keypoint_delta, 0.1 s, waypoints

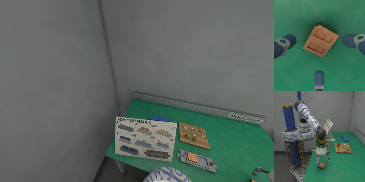R 726 754 64, -1 100 1, -80 -1 61, 78, tips 0 -47 147, 41 24 146, -40 23 147. Base. Camera 813, 0 63 78, 100 0 0

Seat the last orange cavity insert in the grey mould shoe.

R501506500502498500503500501t500500500i500500500m500501500 B500501500
